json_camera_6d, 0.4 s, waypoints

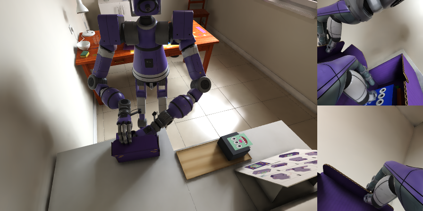R -136 160 685, 15 95 -27, 7 -29 -96, 0, tips 15 37 124, 22 52 126, 4 52 125, -13 52 122. L -127 216 848, -43 79 43, 70 -1 71, 12, tips 15 -34 124, 21 -61 125, 4 -61 125, -13 -62 121. Base. Camera 1644, -1 -67 -75
{"right": {"position": [-0.136, 0.160, 0.685], "rotation": [0.986, -0.128, 0.107, 0.067, -0.286, -0.956], "gripper": 0.000, "thumb": [0.015, 0.037, 0.124], "index": [0.022, 0.052, 0.126], "middle": [0.004, 0.052, 0.125], "ring": [-0.013, 0.052, 0.122]}, "left": {"position": [-0.127, 0.216, 0.848], "rotation": [-0.567, -0.609, 0.555, 0.704, -0.007, 0.711], "gripper": 0.012, "thumb": [0.015, -0.034, 0.124], "index": [0.021, -0.061, 0.125], "middle": [0.004, -0.061, 0.125], "ring": [-0.013, -0.062, 0.121]}, "base": [0.000, 0.000, 0.000]}

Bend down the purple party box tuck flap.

{"right": {"position": [-0.141, 0.166, 0.697], "rotation": [0.987, -0.126, 0.104, 0.066, -0.278, -0.958], "gripper": 0.014, "thumb": [0.015, 0.028, 0.123], "index": [0.022, 0.065, 0.124], "middle": [0.004, 0.063, 0.125], "ring": [-0.013, 0.061, 0.121]}, "left": {"position": [-0.124, 0.222, 0.859], "rotation": [-0.566, -0.611, 0.554, 0.712, -0.023, 0.702], "gripper": 0.040, "thumb": [0.013, -0.006, 0.126], "index": [0.021, -0.062, 0.125], "middle": [0.004, -0.061, 0.125], "ring": [-0.013, -0.062, 0.122]}, "base": [0.000, 0.000, 0.000]}
